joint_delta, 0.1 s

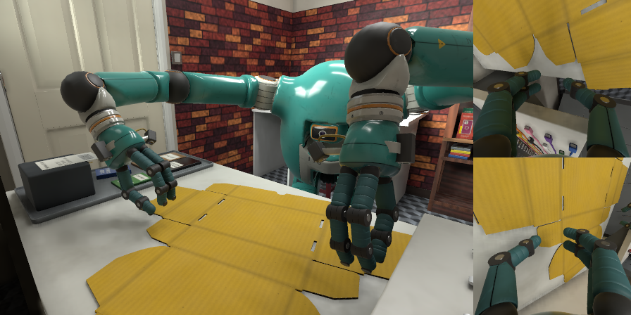R joints 115 69 -79 52 135 -81 -79, 671 -269 45, 5 61 -79, 7 79 61, 35, tips 0 -26 146, 12 25 146, -12 25 146. L joints 129 40 -81 64 80 -80 24, 718 64 61, 39 4 -92, -80 50 -32, 35, tips 0 26 145, 12 -26 146, -12 -26 146. Torso joints 298. Base. Camera 1006 20 252, -89 -35 -30, -37 93 -2

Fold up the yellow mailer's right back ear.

R496498500499501502497501t500500500i500500500m500500500 L476502496511486521507499t500500501i500500501m500500501 T503 B500500500
